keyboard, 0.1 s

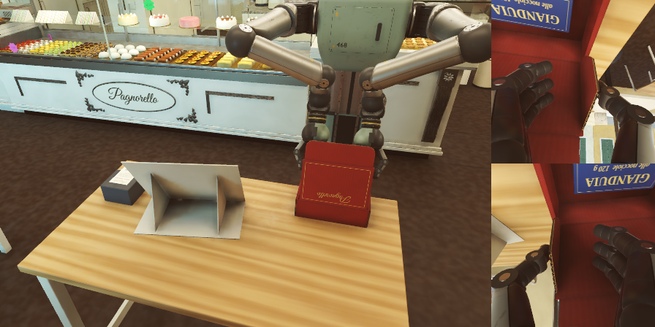R 204 668 982, -12 86 -49, 96 -2 -27, 50, tips 0 -34 145, 23 33 147, 0 33 147, -23 33 147. L 370 669 937, -12 86 -49, 98 1 -21, 48, tips 0 33 145, 23 -33 147, 0 -33 146, -23 -33 146. Base. Camera 1642, -2 55 83, 100 3 0

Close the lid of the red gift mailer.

R> a7 r14 w7 q1 x5 index 0 -1 0 middle 0 -1 0 ring 0 -1 0 L> d11 r15 w1 e2 l1 x10 thumb 0 -6 -1 index 0 2 0 middle 0 2 0 ring 0 2 0
